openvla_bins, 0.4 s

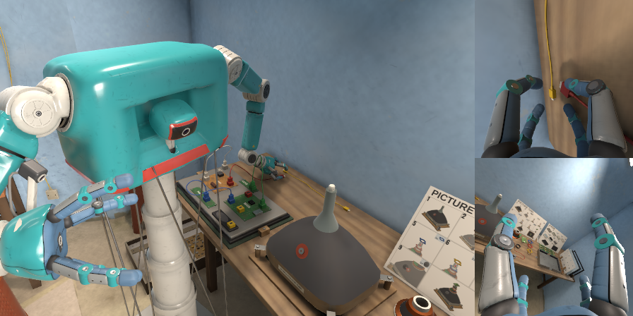R -132 91 392, 96 -6 27, 27 44 -85, 126, tips 0 -73 123, 72 0 123, 0 72 123, -72 0 123. L 204 62 1527, 74 32 58, -4 89 -45, 47, tips 0 30 123, 30 0 123, 0 -31 123, -30 0 124. Base. Camera 801, 0 -88 -47

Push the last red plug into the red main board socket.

128 128 128 128 128 128 255 128 128 128 128 128 128 128 128 128 128 128 128 135 134 135 128 128 128 95 128 128 128 128 128 128 128 128 128 128 128 128 128 128 128
